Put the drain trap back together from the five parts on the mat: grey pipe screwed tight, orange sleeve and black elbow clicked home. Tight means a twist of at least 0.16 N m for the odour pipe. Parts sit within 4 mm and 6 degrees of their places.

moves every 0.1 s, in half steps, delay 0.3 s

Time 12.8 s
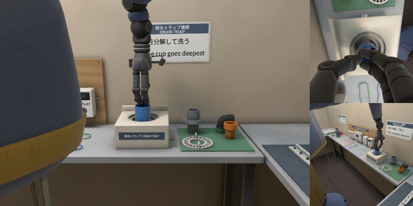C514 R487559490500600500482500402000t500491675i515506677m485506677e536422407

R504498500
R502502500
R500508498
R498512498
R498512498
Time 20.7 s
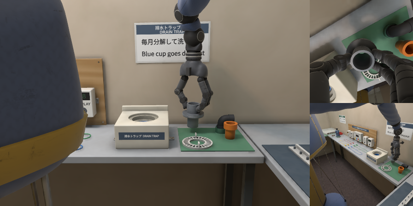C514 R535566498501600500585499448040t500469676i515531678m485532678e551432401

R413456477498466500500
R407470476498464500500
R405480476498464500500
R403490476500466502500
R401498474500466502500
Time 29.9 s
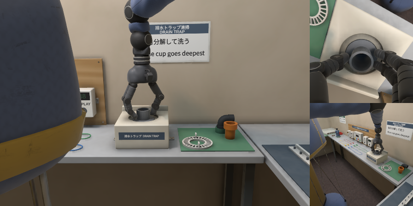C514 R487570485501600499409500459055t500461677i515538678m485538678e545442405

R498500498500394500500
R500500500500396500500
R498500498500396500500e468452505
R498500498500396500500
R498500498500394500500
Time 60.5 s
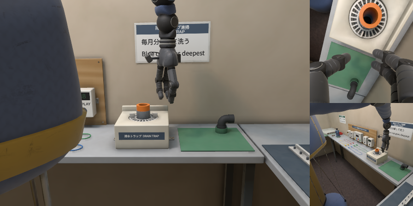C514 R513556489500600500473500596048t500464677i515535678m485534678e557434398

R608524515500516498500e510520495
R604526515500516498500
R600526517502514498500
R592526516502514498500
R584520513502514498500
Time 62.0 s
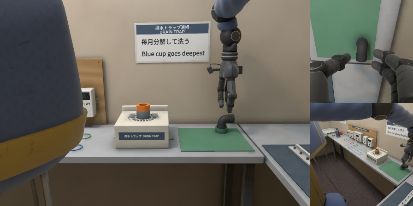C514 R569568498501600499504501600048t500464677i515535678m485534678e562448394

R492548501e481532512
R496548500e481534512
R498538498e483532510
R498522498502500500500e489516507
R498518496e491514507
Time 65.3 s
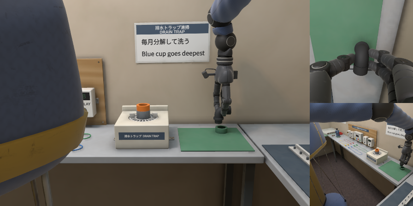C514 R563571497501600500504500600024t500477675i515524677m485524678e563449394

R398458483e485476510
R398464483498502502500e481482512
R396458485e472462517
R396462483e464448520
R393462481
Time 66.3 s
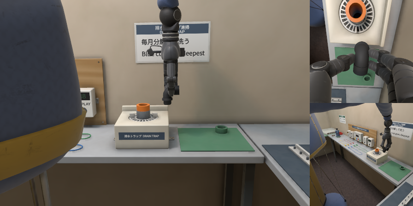C514 R511549489501600500505500600024t500477675i515524677m485524678e557429397

R457504493
R477506496
R492504497
R498502498
hold
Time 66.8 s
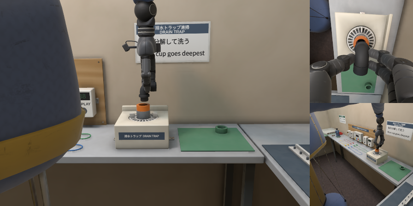C514 R491546486501600500505500600024t500477675i515524677m485524678e549428401

hold
R500508498500496500500
R502516498500492500500
R502518500500492500500
R500518500
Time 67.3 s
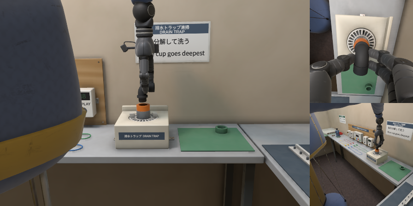C514 R490546486501600500504500600024t500477675i515524677m485524678e549428402

R498518498
R498518498
R498514498
R498512498
R498512498
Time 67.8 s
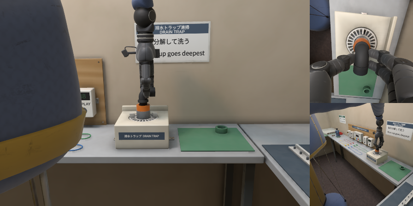C514 R491551486501600500500500600024t500477675i515524677m485524678e549431402

R498514498
R498514498
R498518498
R498522500i500473489m500472488
R496524500
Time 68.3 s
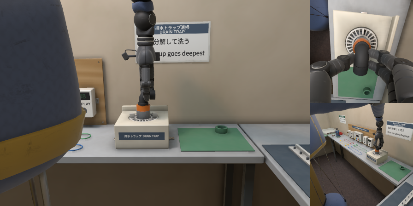C514 R491553485501600500500500600024t500476675i515523677m485524677e549433402

Rt500535482m500472488
Rt500537480i500471488m500470487
R498522498t500538480i500470488m500469487
hold
Rt500539480
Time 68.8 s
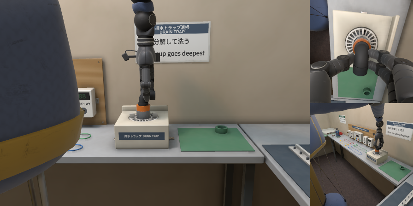C514 R491554485500600500500500600024t500476675i515523676m485523677e549434402

R498514500
R496506500e494496503
R496500500e494494503
R496498498e494492503
R498496498
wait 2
R498498500t500538480i500471488m500469487
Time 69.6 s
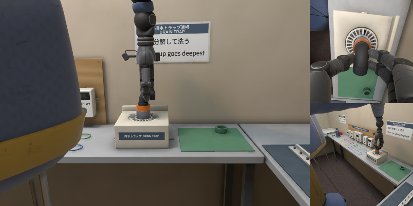C514 R491553485500600500500500600024t500476675i515523677m485523677e549432402

R498500500t500529487i500477492m500476491
Rt500510497i500492498m500492498
Rt500499500i500501500m500501500
Rt500498500i500502500m500502500
Rt500498500i500503500m500503500
R498502498t500497500i500504500m500504500
Rt500495500i500505500m500505500
Rt500495500i500504501m500505500
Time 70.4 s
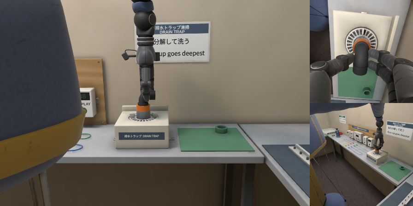C514 R491553486500600500500500600029t500473676i515525677m485525678e549432402

Ri500503501
Ri500502501
R498498498t500495500i500505500m500505500
R498484498t500487500i500514500m500513500
R498468498t500487501i500514500m500514500
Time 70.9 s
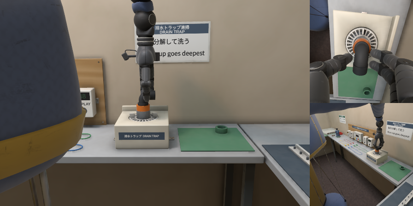C514 R491553486501600500500500600041t500467676i515530678m485531678e549432402

R498450498e497458494
R497438492m500505500e491428491
R495440474t500498500e500430484
R494446458e518448476
R497464454
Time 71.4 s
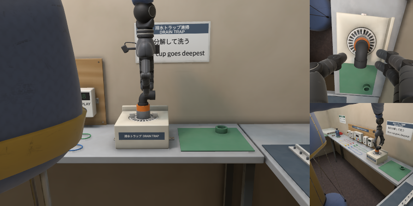C514 R491545485501600500500500600067t500454677i515544678m485545678e549427401

R498478462
R498494478
hold
hold
R496500500
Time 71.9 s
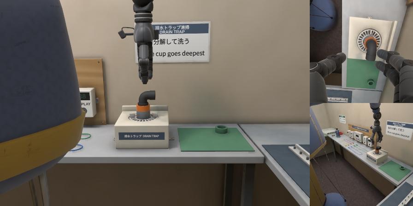C514 R490534476501600500500500600070t500453677i515545678m485545678e553415396

hold
hold
hold
R498502498
hold
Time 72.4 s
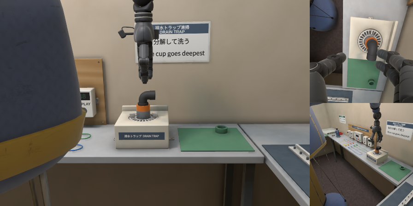C514 R490534476501600500500500600070t500453677i515545678m485545678e553414396

hold
hold
hold
hold
hold
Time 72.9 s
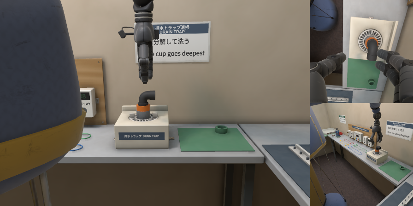C514 R490534475501600500500500600070t500453677i515545678m485545678e553414395

hold
hold
hold
hold
hold
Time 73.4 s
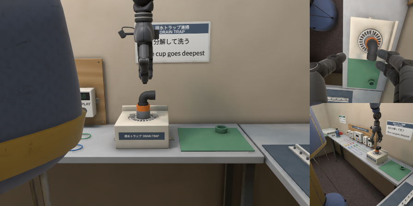C514 R490534475501600500500500600070t500453677i515545678m485545678e553414395

done
